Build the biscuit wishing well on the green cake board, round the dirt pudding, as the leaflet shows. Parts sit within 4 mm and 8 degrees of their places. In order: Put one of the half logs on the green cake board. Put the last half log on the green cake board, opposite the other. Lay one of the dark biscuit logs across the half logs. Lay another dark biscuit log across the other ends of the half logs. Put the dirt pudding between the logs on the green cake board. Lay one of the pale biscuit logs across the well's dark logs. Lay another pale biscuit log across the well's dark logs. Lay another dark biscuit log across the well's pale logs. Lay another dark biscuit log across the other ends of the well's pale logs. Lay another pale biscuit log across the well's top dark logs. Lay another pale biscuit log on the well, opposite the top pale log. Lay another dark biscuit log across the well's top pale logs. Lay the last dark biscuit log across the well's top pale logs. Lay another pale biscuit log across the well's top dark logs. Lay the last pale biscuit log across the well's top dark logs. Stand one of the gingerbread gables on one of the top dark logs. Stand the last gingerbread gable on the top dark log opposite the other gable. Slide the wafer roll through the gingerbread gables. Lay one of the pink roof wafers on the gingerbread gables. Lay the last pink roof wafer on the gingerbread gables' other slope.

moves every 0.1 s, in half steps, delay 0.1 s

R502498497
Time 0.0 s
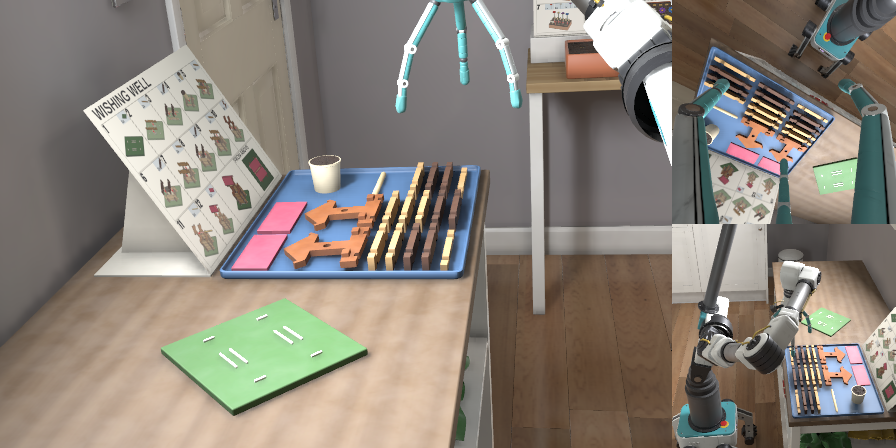C524 R535599588500600500482500402175t500404700i583548700m417548700e578549662

B500503500
B500511500
B500522500
B500533501
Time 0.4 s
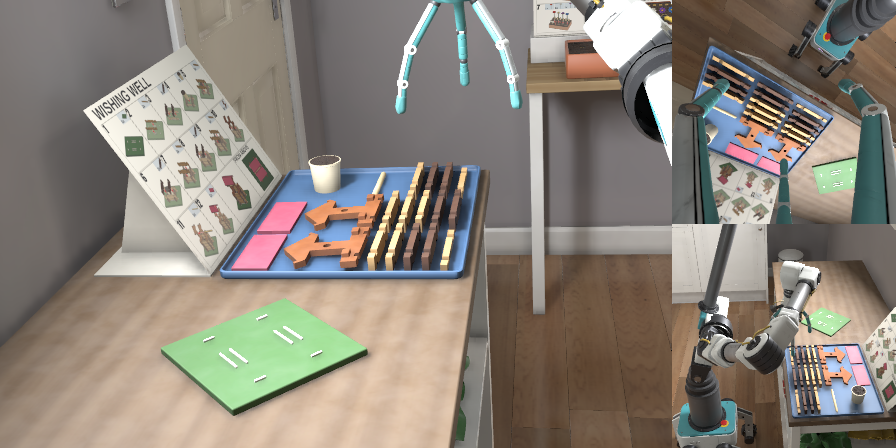C524 R535599587500600499482499402175t500404700i583548700m417548700e577549661

B500543501
B500552501
B501558501
B501563501
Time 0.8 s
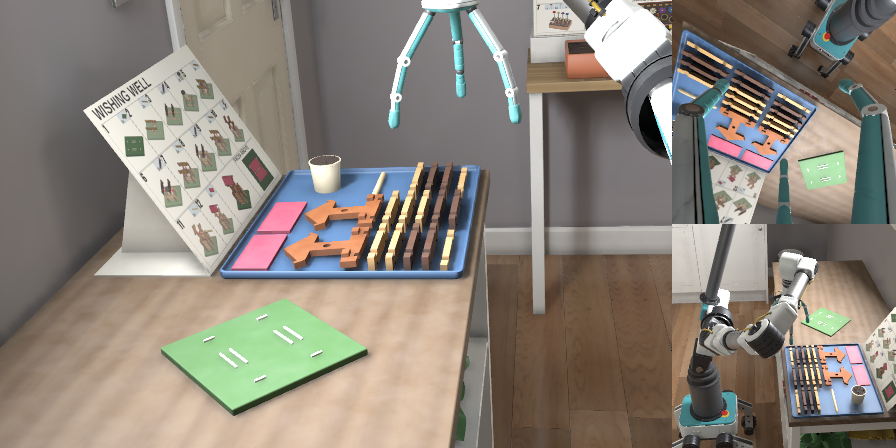C524 R531599567500600500483500402175t500404700i583548700m417548700e573548643

B500567501
B500570501
B500570501
B500568501
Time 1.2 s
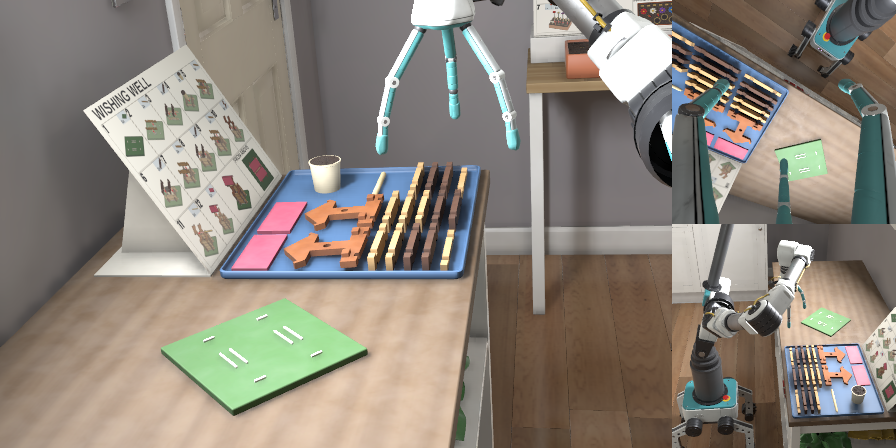C524 R526599538500600500483500401175t500404700i583548700m417548700e568548616

B500564502
B501559502
B501552501
B500544501
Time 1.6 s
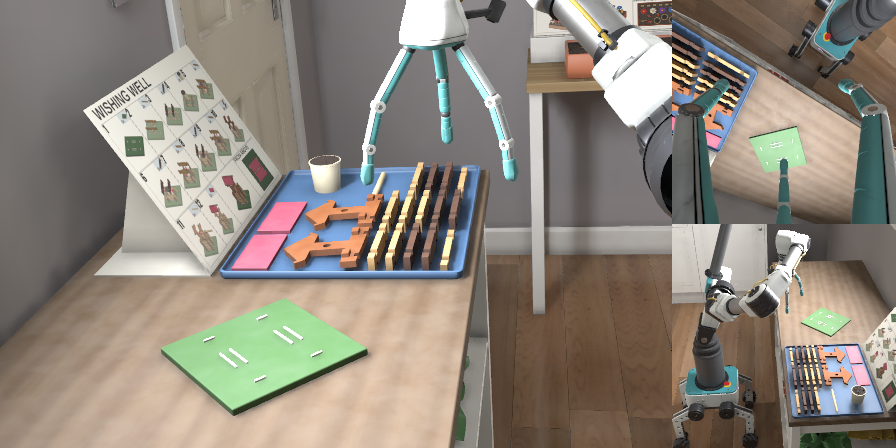C524 R521599512500600500483500401175t500404700i583548700m417548700e563549590

B500535501
B500525500
B500513500
hold
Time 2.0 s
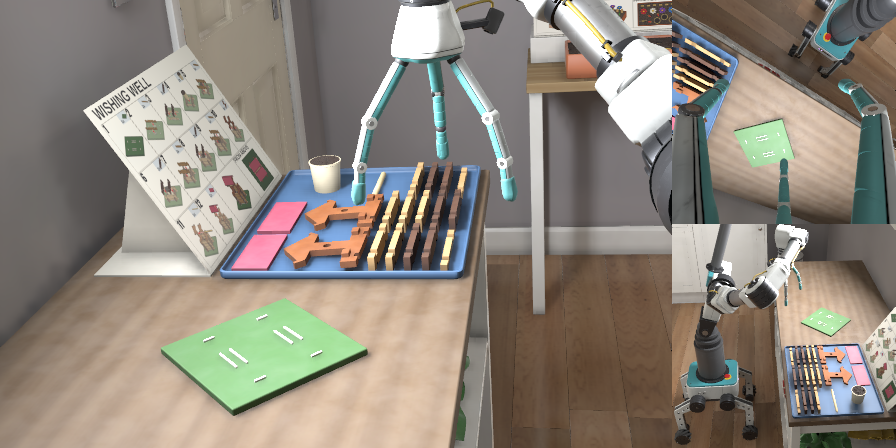C524 R519599498500600500483500401175t500404700i583548700m417548700e561550575

hold
hold
hold
hold
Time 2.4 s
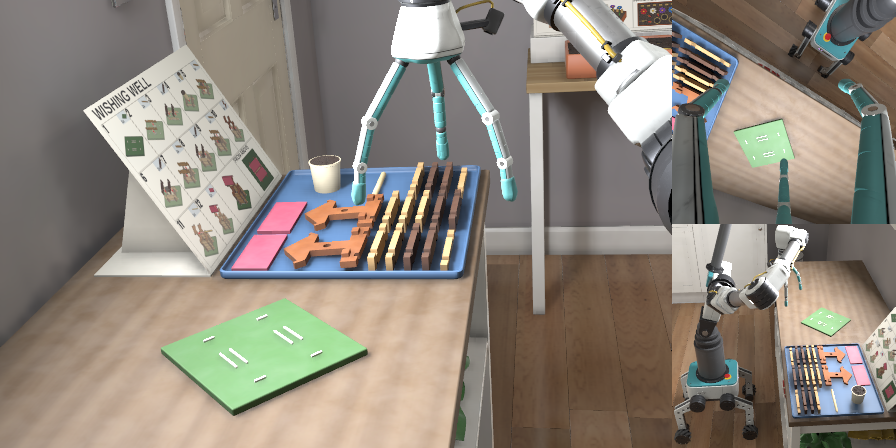C524 R519599500500600499483499401175t500404700i583548700m417548700e561550574

hold
R501494494
R505486496e495506504
R507472497e494502506
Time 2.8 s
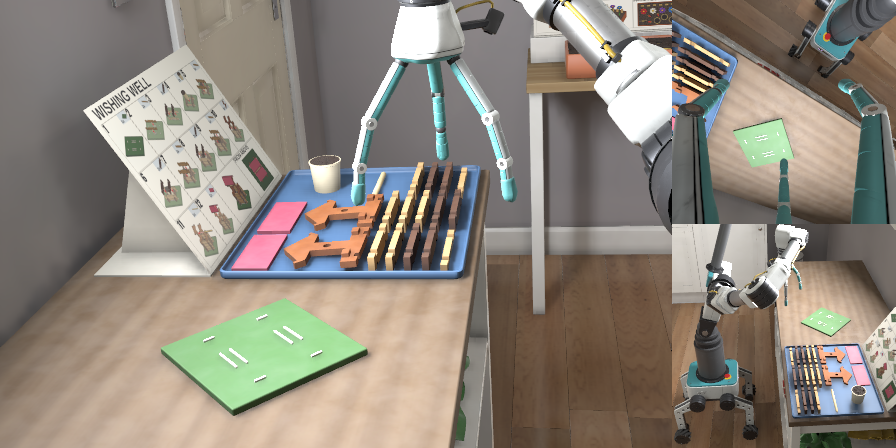C524 R519598499500600500483500401175t500404700i583548700m417548700e561549574

R507458497501500503500e493490503
R505444496e500476500
R505434496e502468497
R504434498e503466495
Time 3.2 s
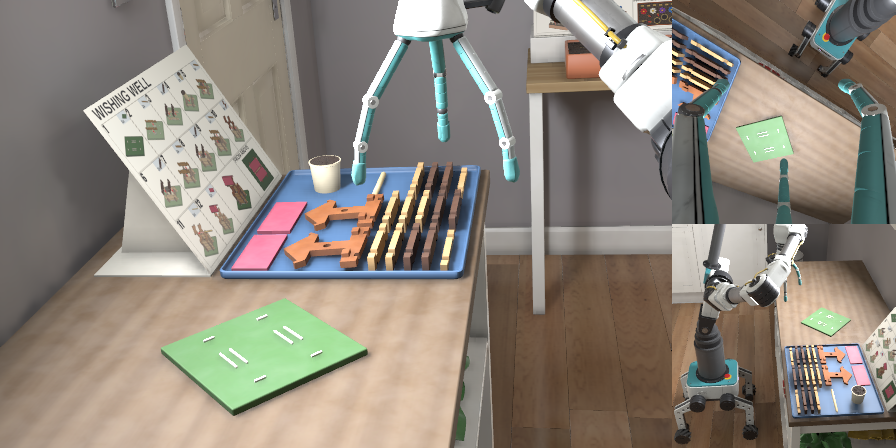C524 R520591499499600500483500401175t500404700i583548700m417548700e560547573

R501438498e503466495
R501442498e507464497
R502444497e509460496
R502444497e509460496
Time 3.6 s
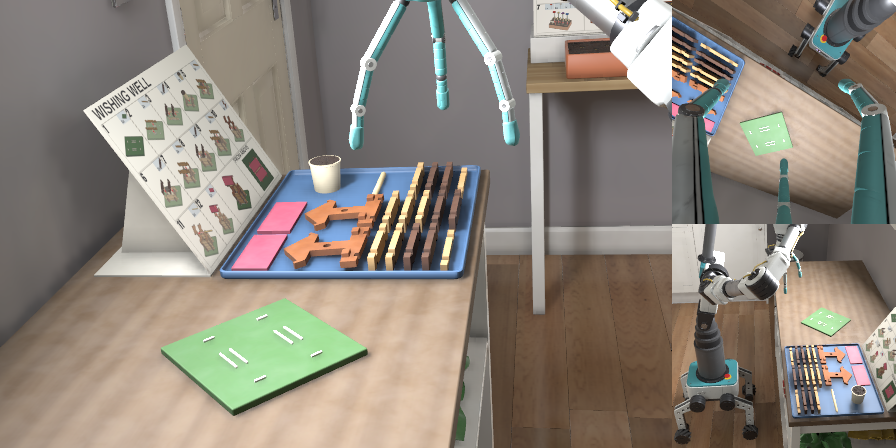C524 R520581499499600500483500401175t500404700i583548700m417548700e560540572

R501446498e509462496
R501452498e508466498
R499452497e508464498
R500450496e508462498
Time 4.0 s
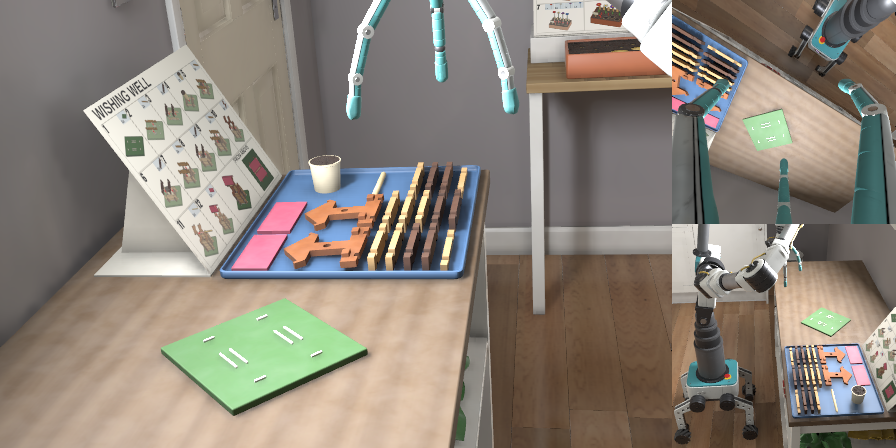C524 R520573499499600500483500401175t500404700i583548700m417548700e561533571

R500446496e508460498
R502444497e508460498
R501446498e508460498
R501448498e506462499
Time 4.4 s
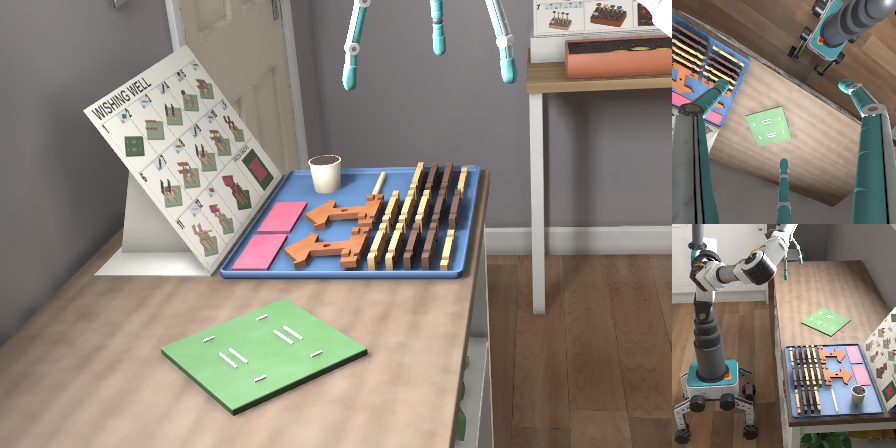C524 R520564499499600500483500401175t500404700i583548700m417548700e562526569

R499446497e506460499
R499446497e504460498
R499446497e502460497
R499448497500500500500e501464498
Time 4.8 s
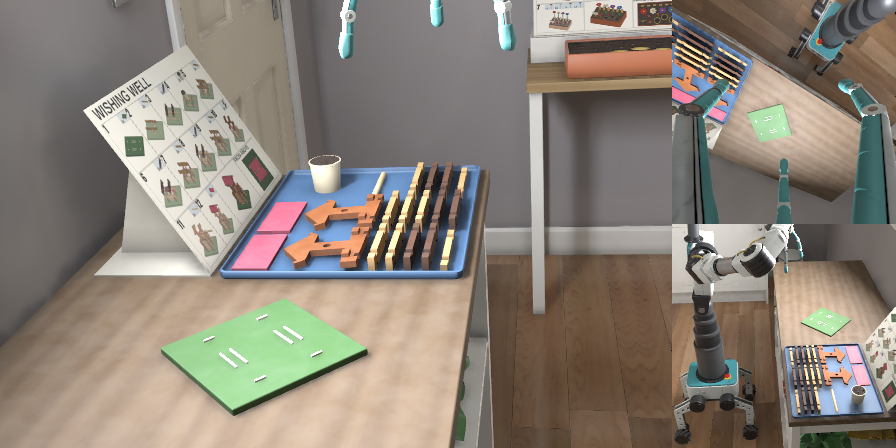C524 R519556499499600500483500401175t500404700i583548700m417548700e562519568

R499456497e500468500
R499468497499500497500e499480502
Re496494502
hold
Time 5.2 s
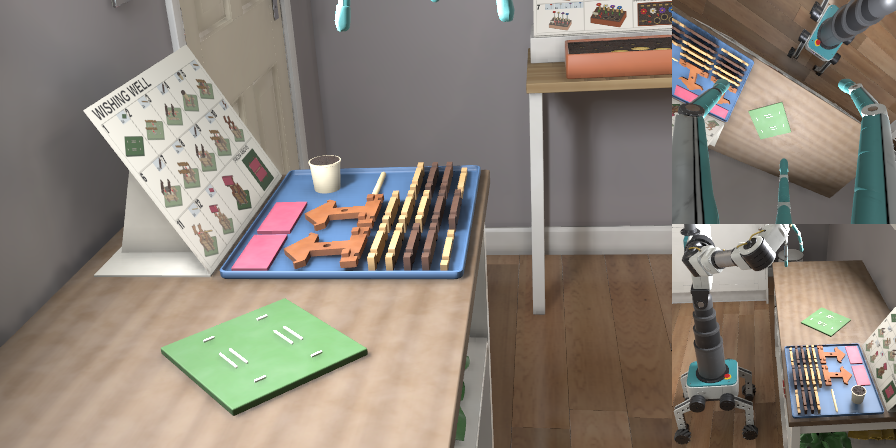C524 R519549499500600500483500401175t500404700i583548700m417548700e562512568

hold
hold
R502494497
hold
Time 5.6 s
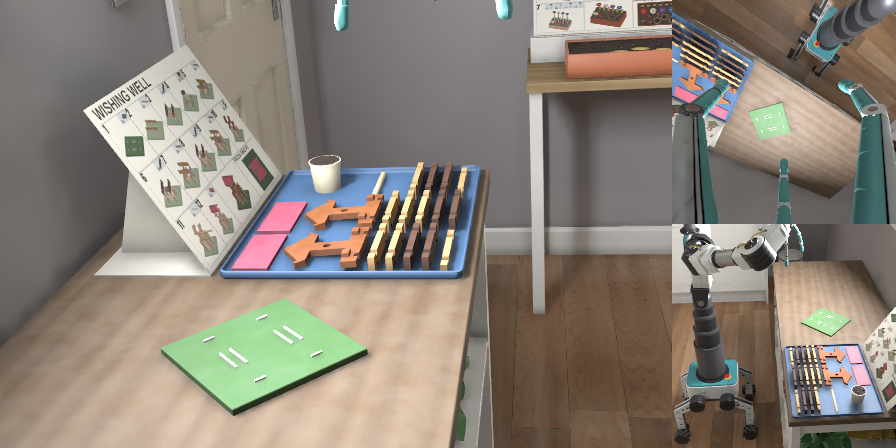C524 R519549499501600499483500401175t500404700i583548700m417548700e561513568

hold
hold
R504498493497498501500
R507502488494496499500
R510508480485492498500
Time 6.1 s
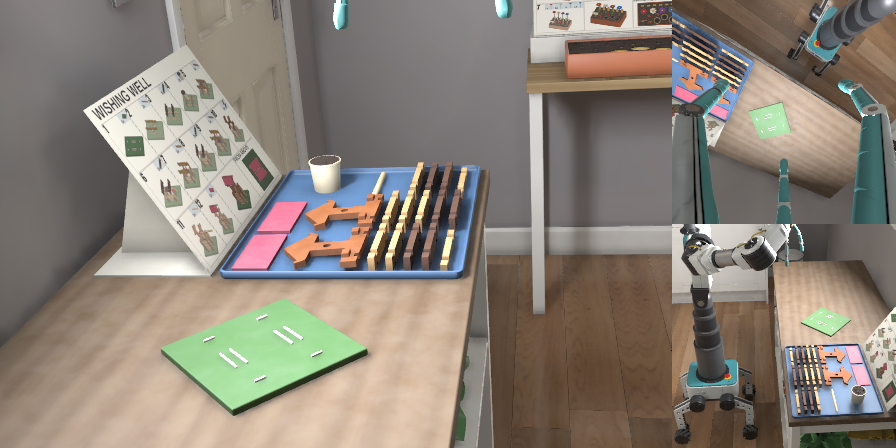C524 R519549499500600499484499401175t500404700i583548700m417548700e561512568

R512512472479488496500
R516514463468482495500
R522512453462480493500e519544530
R527508444452476494500e527550536
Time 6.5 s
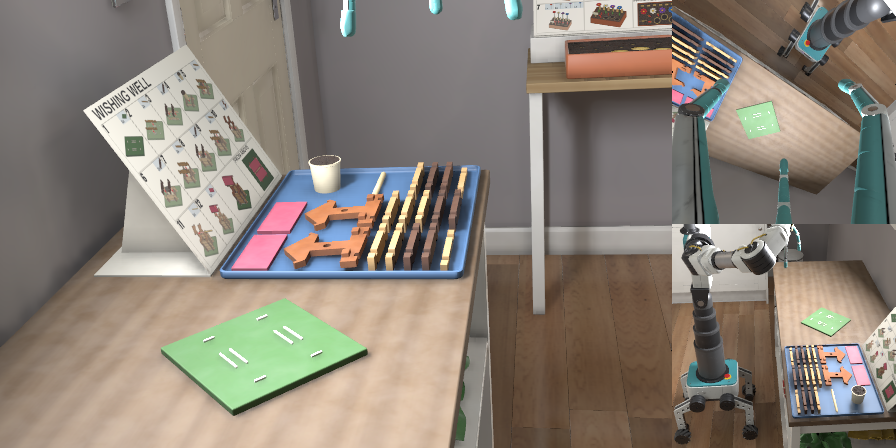C524 R521551495503599489490489401175t500404700i583548700m417548700e562516570

R530502436443476493500e533556539
R532492433435478495500e542560542
R531478430427480497500e547568543
R527460432420484500500e558572547
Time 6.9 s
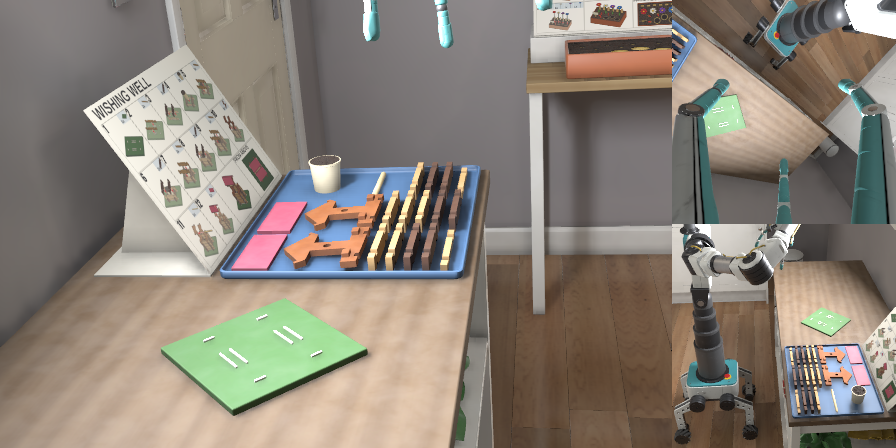C524 R525551483509592461502461408175t500404700i583548700m417548700e566524575

R521442438415490502500e562576545
R510426450411498504500e572572544
R493410465408508505500e580572542
R474400484409520507500e593568540
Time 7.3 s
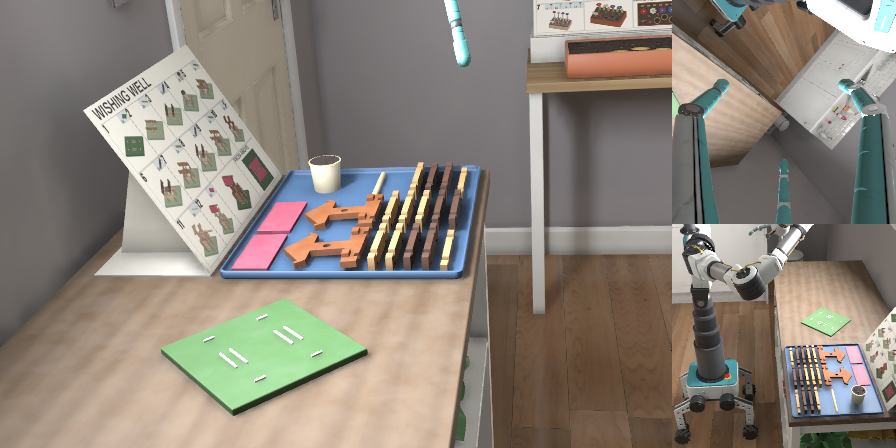C524 R529542471513565425508424436175t500404700i583548700m417548700e575535582

R452396510409534507500e604564538
R429396539414548506500e611554533
R411406570420560500500e619542528
R397418596429570494500e620526522
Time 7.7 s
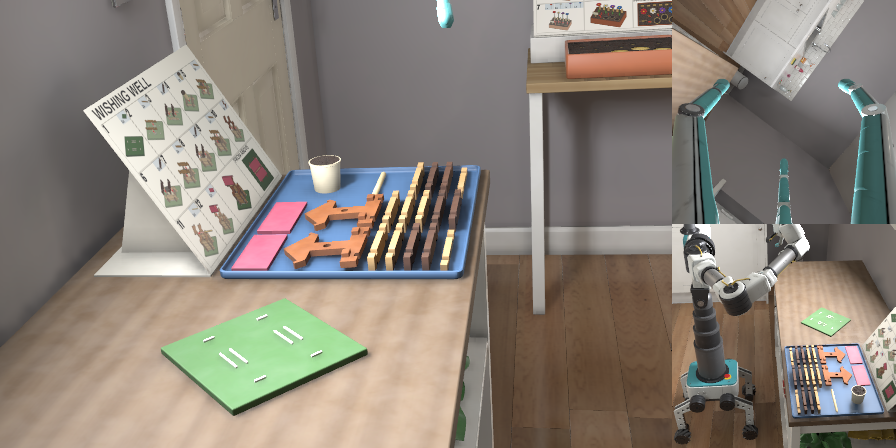C524 R522522469498520402506402480175t500404700i583548700m417548700e589545588

R390436615437576485500e623512517
R392456626446578474500e618498511
R405478629452574464500
R418504623458568453500
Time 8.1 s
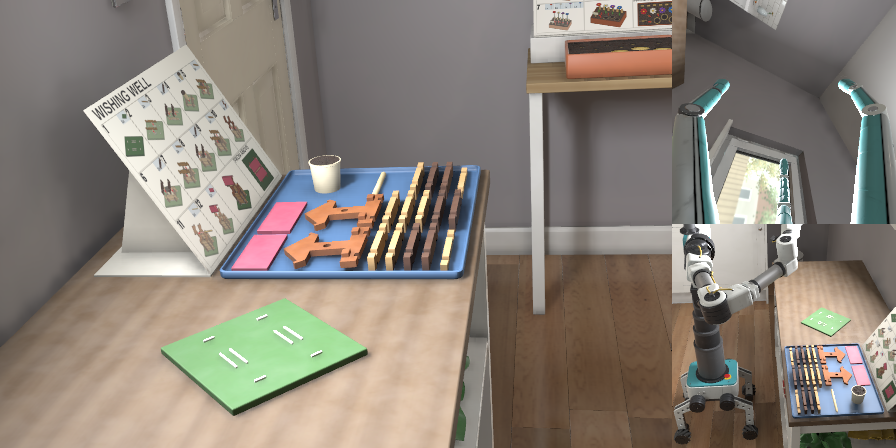C524 R502508487459485410499401517175t500404700i583548700m417548700e607548591

R430532614466564449500
R438566605478562444500
R442606598496560446500
R450642594521556447500
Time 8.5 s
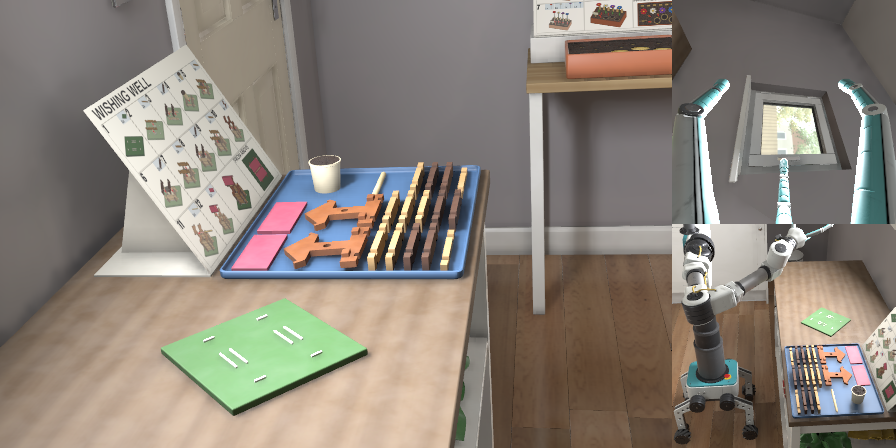C524 R486512509425485435484410540175t500404700i583548700m417548700e621546591

R461670591545548450500
R478688585565536451500
R495694581579524452500
R513688578583512452500
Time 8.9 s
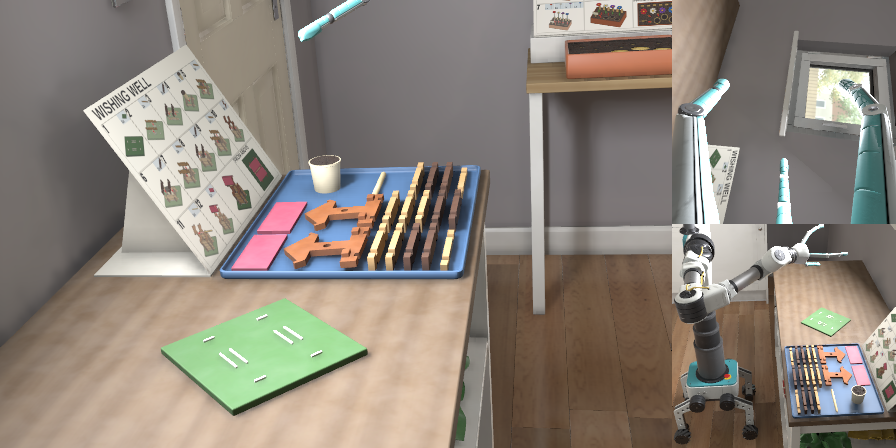C524 R478539527410517460469410530175t500404700i583548700m417548700e625544590

R528676573583500452500
R543664568580490450500
R556650562574482449500
R566634557566478449500
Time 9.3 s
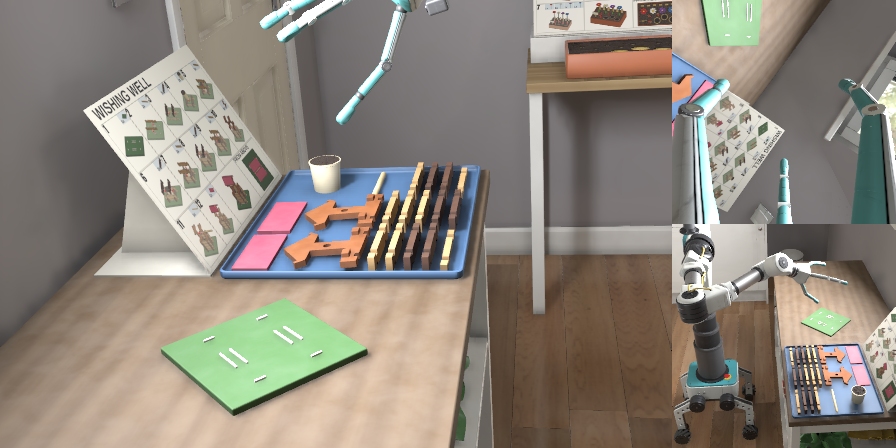C524 R481572541418554479447416490175t500404700i583548700m417548700e624545590

R575620550559474449500
R579606544551470451500
R579592539545468453500
R576578533537468455500
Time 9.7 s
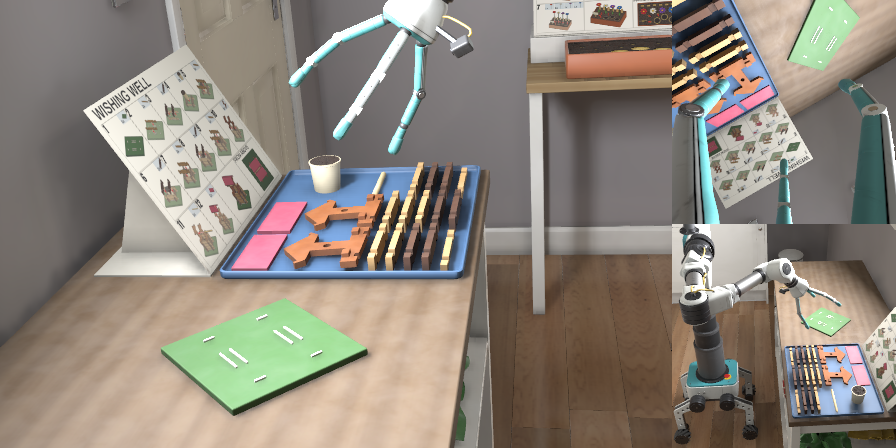C524 R494595551439579493431443456175t500404700i583548700m417548700e622546591

R573564526532470459500
R568552523526472462500
R561542519522474469500
R552532515517478473500
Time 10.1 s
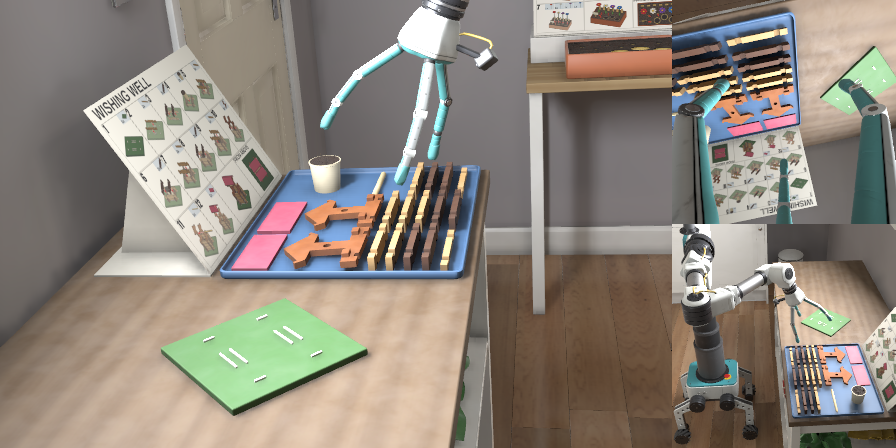C524 R507609557460592501430470435175t500404700i583548700m417548700e621547591

R540524511511482478500e498506499
R531516507508488484500e498506499
R518508504
R510502499503496495500
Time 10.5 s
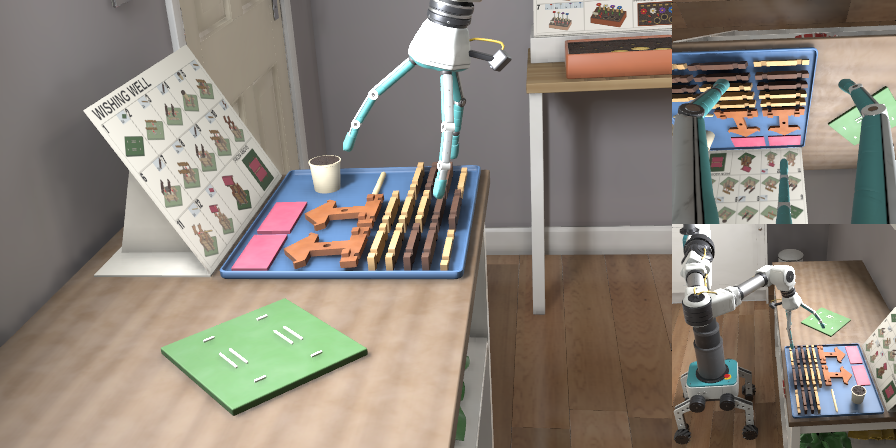C524 R515614560472596504435485425175t500404700i583548700m417548700e620548591

hold
R502498497
hold
hold
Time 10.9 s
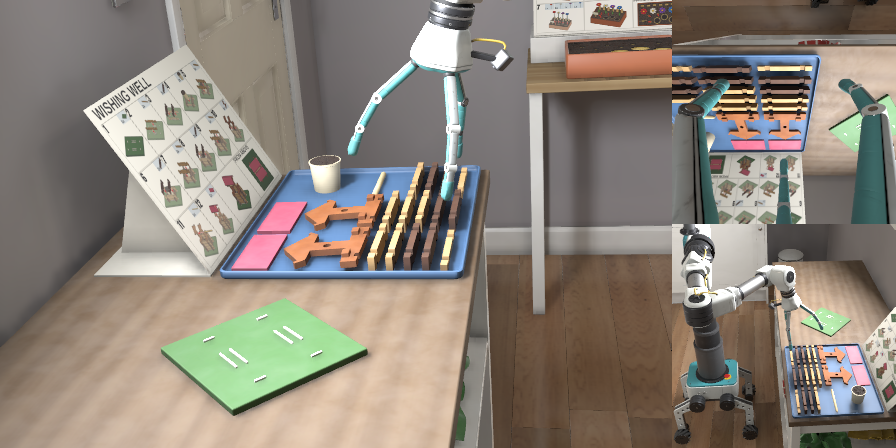C524 R517615560475597505436487424175t500404700i583548700m417548700e620549591

hold
hold
R502496497
R502494497
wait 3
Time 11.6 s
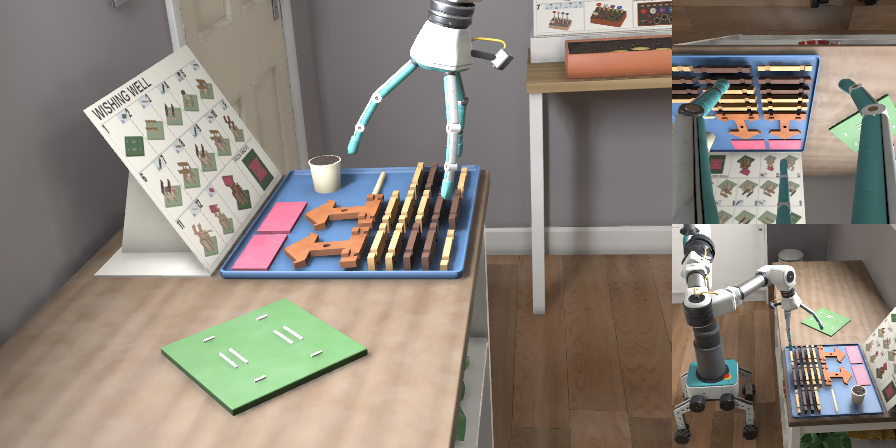C524 R517614560475597505436487424175t500404700i583548700m417548700e620548591

R502508497
R502522497
R502550497
R502572497500502500500t500503500i498499500m502499500
R502584497t500508500i493496500m507496500
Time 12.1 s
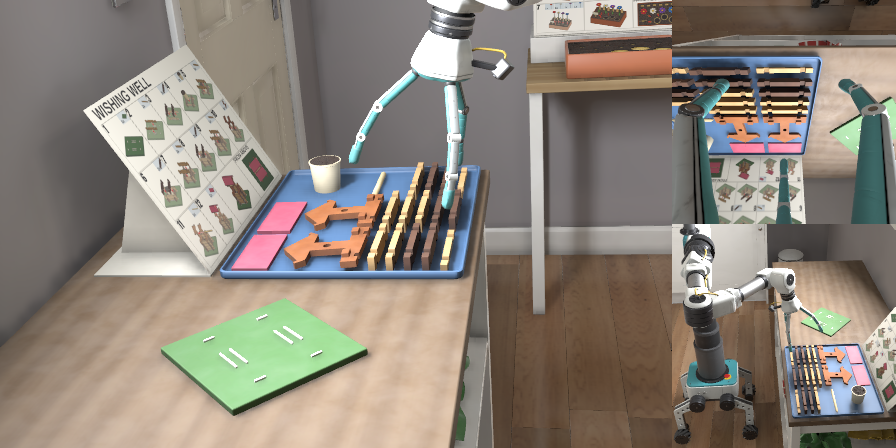C524 R517619560475597505436487424175t500404700i583548700m417548700e620549591

R504582498t500512500i490494500m510494500
R504562498t500511500i490494500m510494500
R504540498t500505501i494496502m506496502
R502520497t500520502i474485503m526485503
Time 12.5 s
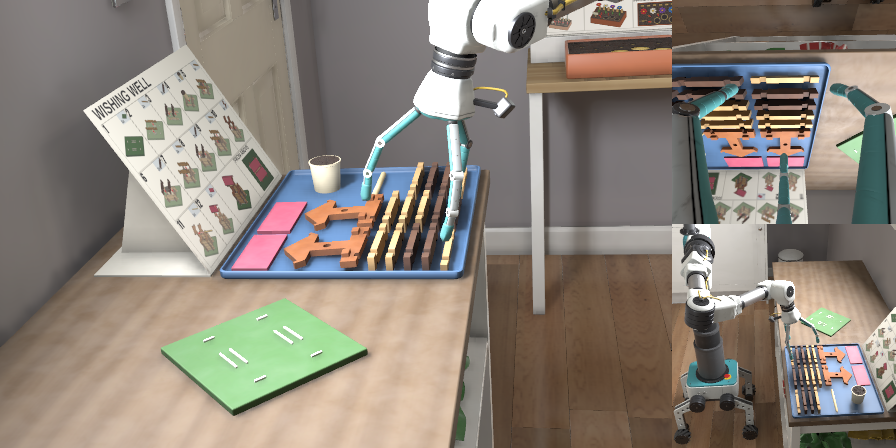C524 R517632560475597505436487424151t500418700i571541700m429541700e619551591

Rt500502500i498499500m502499500
Rt500514500i483490500m517490500
Rt500491498i513508497m487508497
hold
